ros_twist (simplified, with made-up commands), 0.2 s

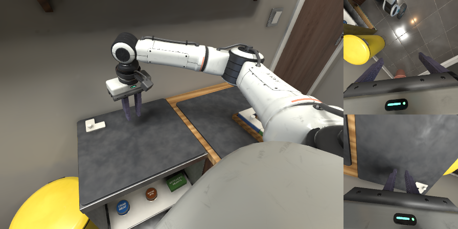R 543 -303 94, 18 -4 -98, 18 98 -1, 29. L 322 416 127, 0 1 -100, -68 73 0, 128. Base. Head -48 40. Camera 127 -63 477, 52 -57 -64, -74 -67 0

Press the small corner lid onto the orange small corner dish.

right_twist: {linear: {x: 0.183, y: 0.162, z: 0.004}, angular: {x: 0.00, y: -0.07, z: 0.42}}
right_gripper: {position: 0.029}
left_twist: {linear: {x: 0.000, y: 0.000, z: 0.000}, angular: {x: 0.00, y: 0.00, z: 0.00}}
left_gripper: {position: 0.128}
cmd_vel: {linear: {x: 0.000, y: 0.000}, angular: {z: 0.00}}
head: {pan: 0.00, tilt: 0.00}
